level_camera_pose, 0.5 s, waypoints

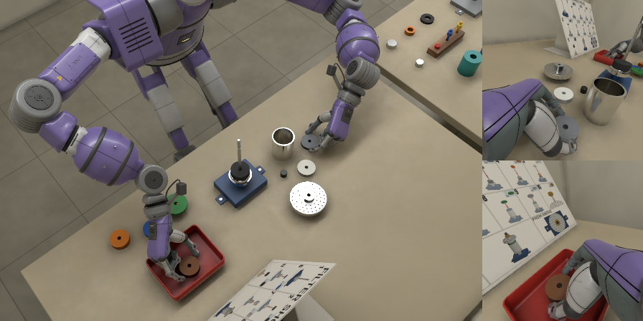R -148 1121 427, 58 77 -28, -44 0 -90, 34, tips 15 13 124, 15 81 125, 6 43 74, -10 40 66. L 168 1128 783, -64 77 -5, -8 0 100, 27, tips 16 -17 124, 15 -74 125, 7 -44 70, -10 -40 61. Base. Camera 1142, -2 84 54, 100 2 0
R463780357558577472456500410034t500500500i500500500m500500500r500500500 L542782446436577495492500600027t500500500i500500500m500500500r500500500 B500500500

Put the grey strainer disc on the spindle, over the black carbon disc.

R459771358559577476462500408034 L540771444436577495492500600012t500494499i501506499m500500498r500499499
